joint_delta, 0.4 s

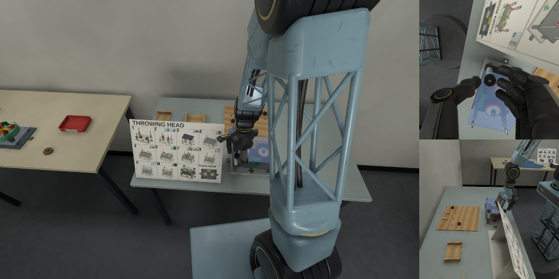R joints -15 22 -16 137 15 23 -18, 494 6 973, 0 0 -100, 100 8 0, 33, tips 0 -29 175, 30 27 178, 0 27 178, -30 27 178. Torso joints 569. Base. Camera 15 194 1714, 61 -8 -79, -12 -99 0

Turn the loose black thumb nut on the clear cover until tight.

R500500500500500500501490t500506500i500493500m500496500r500493500
